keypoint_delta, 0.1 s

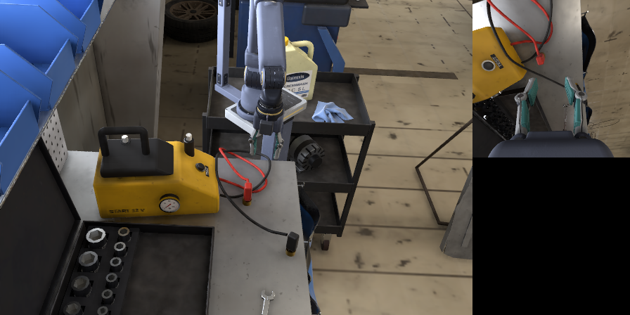R 112 796 941, 0 100 1, 98 0 -21, 51. Camera 1890, 3 66 75, 100 -4 0

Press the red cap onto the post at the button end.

R479545506500500489502500507
